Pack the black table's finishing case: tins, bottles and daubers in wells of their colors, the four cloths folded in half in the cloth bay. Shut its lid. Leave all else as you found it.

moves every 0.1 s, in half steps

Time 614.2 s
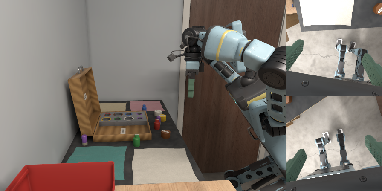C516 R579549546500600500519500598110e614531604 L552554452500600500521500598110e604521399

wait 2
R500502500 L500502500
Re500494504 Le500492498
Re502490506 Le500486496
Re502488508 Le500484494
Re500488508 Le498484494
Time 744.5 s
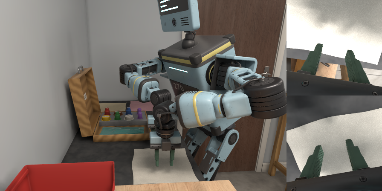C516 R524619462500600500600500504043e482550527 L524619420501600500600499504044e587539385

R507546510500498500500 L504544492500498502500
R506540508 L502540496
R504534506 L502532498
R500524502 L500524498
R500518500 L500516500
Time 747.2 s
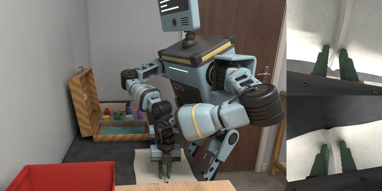C516 R525631464501600500600499505020e483557527 L524631419500600500600500505020e585545385

hold
R498506502500500502495 L502506500502500500495
hold
R498506502500500500497 L502504498500500498497
hold
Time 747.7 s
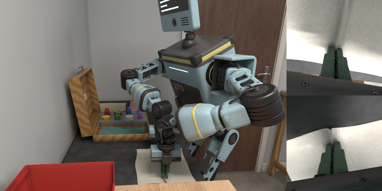C516 R525631464500600500600500505002e483557527 L524631419500600500600500505003e586545385

R498500500500500500506 L498500500500500500506
hold
hold
hold
hold
R500502500500500500495 L500502500500500500495
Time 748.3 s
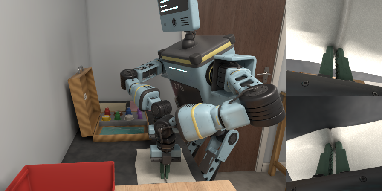C516 R525631464500600499600500505007e483557527 L524631419500600500600500505007e586545385

hold
hold
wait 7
R500490500500502500500 L500490500500502500500
R500476500502504500500 L500476500500504500500
R500462498 L500462500
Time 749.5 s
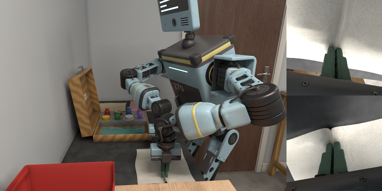C516 R525630464500600500600500504002e483556527 L524629419500600500600500504002e586544385

R500454500 L500454500
R500444500 L498444500
R498436500 L498438502
R498436500 L498436502
R496436502 L496436502e504470500
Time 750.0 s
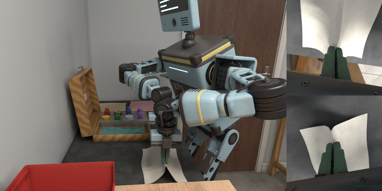C516 R524614464500600500600500503002e481547528 L524613419499600500600501503002e590539384

R490436505500498500500 L494436506500498498500e496472502
R483438511500494500500 L489438511500494498500e492478502
R471444516500486500500 L491444518500486500500e486480505
R461450520500480500500 L493452524500480500500
R453456523500476500500 L490458529500476500500
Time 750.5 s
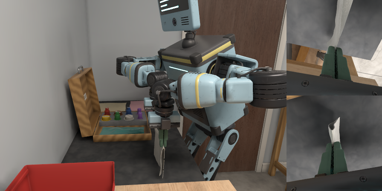C516 R518597467500600500599500513002e476538533 L522597423500600500599500512002e588532385

R448464527500476500500 L486464533500474498500
R446468533502476500500 L480466541500476500500
R446474537502478500500 L477472547500478500500
R450482535500478500500 L483482545500478500500
R456488529500476500500 L490490539500476500500e467480510
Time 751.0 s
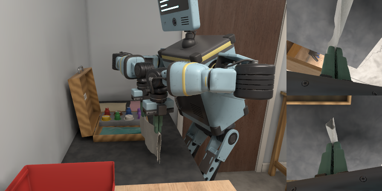C516 R504589476500600500594500534002e469534546 L517589434500600500594500534002e578528387

R461492522500476500500 L494494536500476500500e471482510
R463496520502476500500 L496494536500476500500
R463496520502476500500 L496496538502476500500
R461498522500476500500 L494498542502476500500
R458500526500474500500 L491500548500474500500
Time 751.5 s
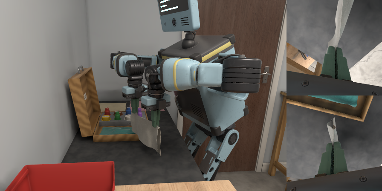C516 R493588482500600500584500555002e465535555 L515588444500600500584500555002e570525390

R458500528500474500500 L489500551500474500500
R458500528500476500500 L487500551500476500500
R458500528500476500500 L487500551500476500500e452488525
R460500528500476500500 L487500553500474500500e452484529
R460500528500474500500 L487500553500474500500e454484531
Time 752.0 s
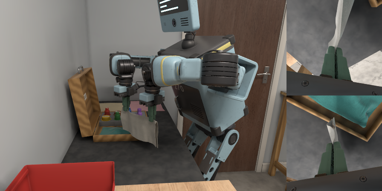C516 R482588489500600500569500573002e462536565 L512588459500600500568500573002e556522397

R460500526500474500500 L485498553500476500500
R463502524502476500500 L485500555502476500500
R463502524502476500500 L483500555502474500500
R463500524500474500500 L483500555500474500500
R463500524500474500500 L483500557500476500500
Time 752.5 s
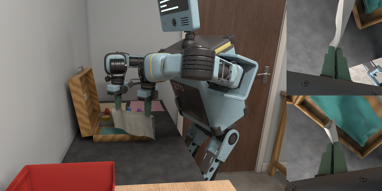C516 R471588496500600500549500587002e461536573 L508587474500600500549500587002e543519407

R465500522500476500500 L483500557500476500500
R465500522500476500500 L481500557500474500500e459486548
R467500520500474500500 L481500557500474500500
R471500518500476500500 L481500555500476500500
R475500517500476500500 L485502551500476500500
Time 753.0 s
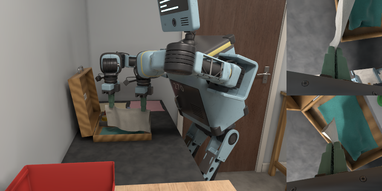C516 R462588502500600500528500596002e461537579 L502587490500600500528500596002e532517420

R477500513500474500500 L487502549500474500500
R481500511500474500500 L487500547500474500500
R481502515500478500500 L485500549500478502500
R481502525500482500500 L483502555502482502500e475494551
R482504539500486500500 L482504561502486500500
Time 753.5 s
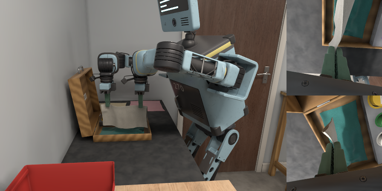C516 R457588505500600500508500600002e461538584 L499588502500600500508500600002e525517433

R483504551500488500500 L482504567500488500500
R485506555500488500500 L486506571500488500500
R489506553500488500500 L488506571500488500500
R493506546502490500500 L490506564500490502500
R496504538502492500500 L495504552500492502500e489500549
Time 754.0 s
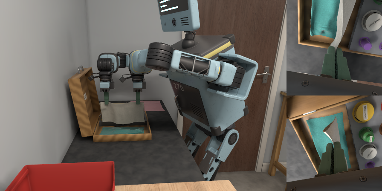C516 R452590520500600500495500600002e462539597 L495589522500600500495500600002e518519451

R498504528500494500500 L498504538502494500500e494496538
R499504520500496500500e505494520 L499502524502496500500e497500524
L497500512
hold
L500502500
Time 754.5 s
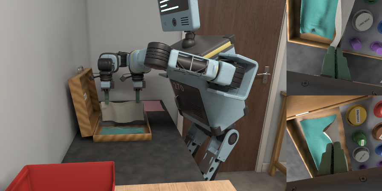C516 R452591524500600500492500600002e463538601 L494590528500600501492499600002e517518456

hold
hold
hold
hold
hold
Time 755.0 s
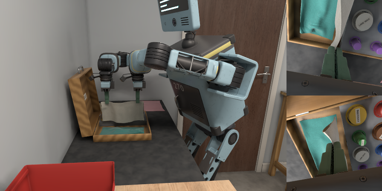C516 R452591524500600500492500600002e463538601 L494590528500600501492499600002e517518456

R500506502 L500508500498500500500
R500512502 L500514502
R502520502498500498500 L500520504
R502522502 L502524504
R500526502 L502528502
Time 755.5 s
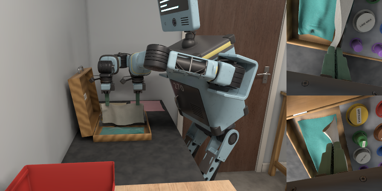C516 R452594525501600500492500600002e463540602 L494593529500600500492500600002e516521458

R500530500500498502500 L502530502
R502532496504498500500 L502530498502498500500
R503528490506498500500 L503528490506498500500
R501526484508500500500 L501526484508500500500
R501524480508500500500 L501524480508500500500
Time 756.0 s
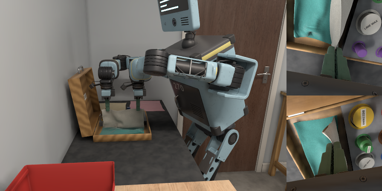C516 R453602523500600503491497600002e462543598 L495602527500600503492497600002e516525455

R501524478510500503500 L501524478510500501500
R501524480510500503500 L503522478510500501500
R501522478508500500500 L503522478510500501500e506510468
R501522478508500500500 L503522480508500500500
R503524480510500501500 L503522480508500500500
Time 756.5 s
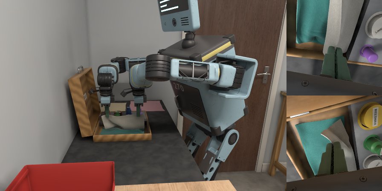C516 R453608517499599511492489599002e461546588 L495608522499599511492489599002e517529445

R503524480510500501500 L501524478510500501500
R501522478508500500500 L501524478510500501500
R501522478508500500500 L501522478510500501500
R501522478510500503500 L503522480510500501500
R501522478512500503500 L503522480512500501500
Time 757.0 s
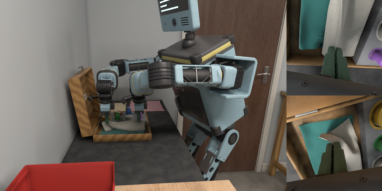C516 R454614512499598520492480598002e461549576 L496614516498598520492480598002e520535436

R501522478512498501500 L503522478512500501500
R501524478512498501500 L503522478512500501500
R501524478512500501500 L501522478512500501500
R501522478512500501500 L501522478514500501500
R503522478512500503500 L501522478514500501500
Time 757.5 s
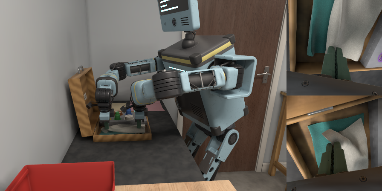C516 R454621505498595532492468594002e464552563 L496621509497595532492468594002e525542425

R503522480512500503500 L503522480512500501500
R501518482512500501500 L503520482510500501500
R501516484510500501500 L501516484508498500500
R501514488506500500500 L501512488508498500500e513508483
R500510492504500500500 L501510490506500500500
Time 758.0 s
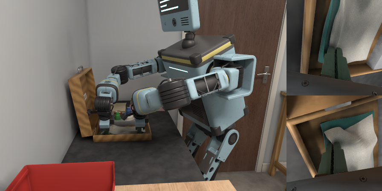C516 R455626500497591541492459591002e467555552 L497626505497591541492459591002e530547418

hold
R500502498502500500500
hold
hold
hold
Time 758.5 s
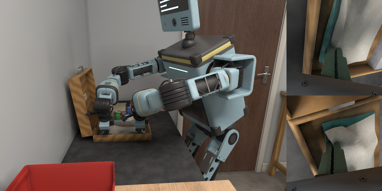C516 R455627500497591542492458590002e468556551 L497626504497591541492458591002e531547418

R500500496 L500500498
R500500494 L500500494
R500500492 L501500490
R500500492500500500513 L500500492500500500513
L500500496
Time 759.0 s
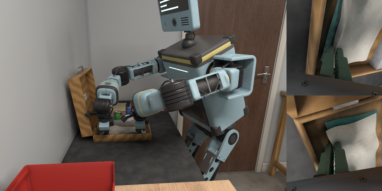C516 R455627498497591542492458590012e469556549 L497626502497591541492458591012e531547416

hold
hold
R500498500
R500496498 L500498498
R500492496 L500494496
R500488494 L500488494
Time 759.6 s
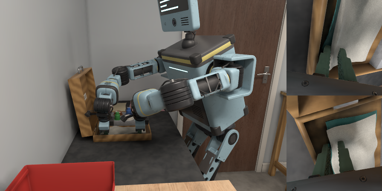C516 R455626498497591542492458590015e469555549 L497626502497591541492458591015e532547416

R500484492 L500482492
R501478490 L501478490
R501472486500500500504 L501472488500500500504
R501466484 L501466484
R503460482500500500509 L501460482500500500507
